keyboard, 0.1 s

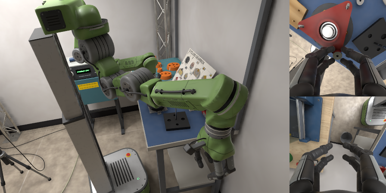R 142 479 315, 0 100 0, -39 0 92, 25, tips 18 -20 146, 18 21 146, -18 21 146, -18 -20 147. L -17 640 922, 0 100 0, 74 0 -67, 14, tips 18 15 147, 18 -15 147, -18 -15 147, -18 15 147. Base. Camera 759, -6 56 83, 99 11 0

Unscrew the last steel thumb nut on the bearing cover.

L> a1 e13 x1
